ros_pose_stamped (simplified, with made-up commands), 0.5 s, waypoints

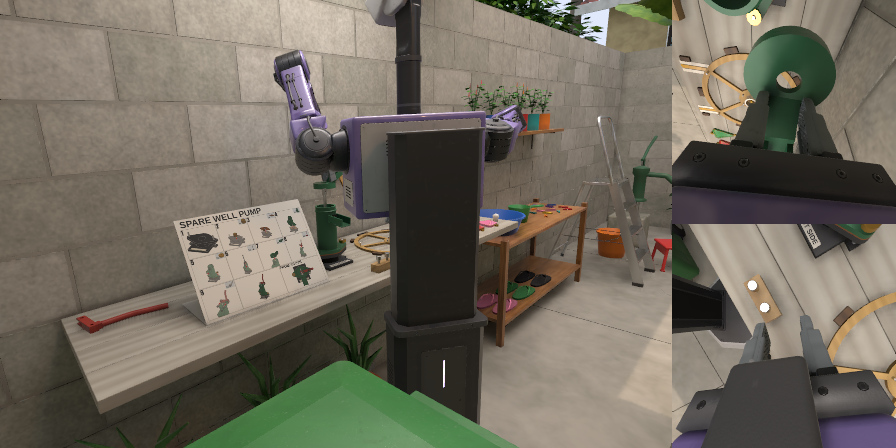R 382 -57 958, -11 49 -87, 98 21 0, 36. L 566 139 1111, 13 -22 -97, 86 51 0, 34. Base. Camera -929 364 1282, 96 -16 -23, -17 -98 -5
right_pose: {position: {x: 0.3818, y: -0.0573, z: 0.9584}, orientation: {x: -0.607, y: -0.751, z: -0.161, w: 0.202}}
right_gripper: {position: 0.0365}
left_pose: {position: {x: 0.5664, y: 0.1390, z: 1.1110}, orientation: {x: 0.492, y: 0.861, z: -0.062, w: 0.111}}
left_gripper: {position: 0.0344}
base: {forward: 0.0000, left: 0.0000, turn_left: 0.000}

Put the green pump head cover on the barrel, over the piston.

right_pose: {position: {x: 0.3809, y: -0.0572, z: 0.9590}, orientation: {x: -0.607, y: -0.751, z: -0.162, w: 0.201}}
left_pose: {position: {x: 0.4733, y: 0.1535, z: 1.1345}, orientation: {x: 0.499, y: 0.857, z: -0.066, w: 0.108}}
left_gripper: {position: 0.0189}
